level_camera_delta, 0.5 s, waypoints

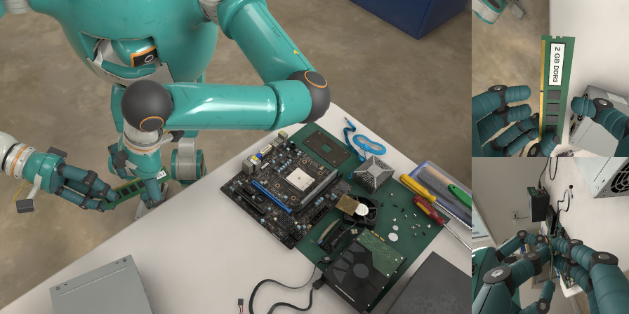R -223 655 413, 91 33 -24, -31 95 10, 0, tips 0 -7 145, 12 9 146, -12 8 147. L -182 668 444, -25 97 6, 59 20 -79, 41, tips 0 30 130, 12 -28 131, -12 -28 131. Camera 835, 0 79 61, 100 0 0

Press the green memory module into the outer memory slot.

R500500500500500500501t500513494i500491496m500488495 L508469498500500500501t500500500i500499500m500499500
